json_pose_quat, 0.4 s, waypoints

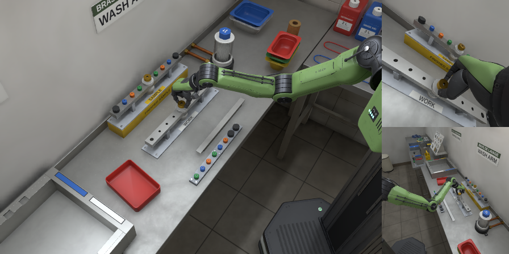R 621 -407 95, 0 0 -100, 74 -67 0, 15, tips 17 25 125, 15 66 125, 6 45 69, -10 42 61. Base. Camera 736 567 1183, -10 -61 -79, -99 14 1
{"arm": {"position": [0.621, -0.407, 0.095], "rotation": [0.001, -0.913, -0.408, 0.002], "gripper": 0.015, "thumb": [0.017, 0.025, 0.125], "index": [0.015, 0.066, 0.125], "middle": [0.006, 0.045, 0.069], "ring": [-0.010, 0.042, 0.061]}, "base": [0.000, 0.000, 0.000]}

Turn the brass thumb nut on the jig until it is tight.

{"arm": {"position": [0.622, -0.407, 0.095], "gripper": 0.021, "thumb": [0.006, 0.022, 0.125], "index": [0.023, 0.070, 0.126], "middle": [0.006, 0.045, 0.068]}}
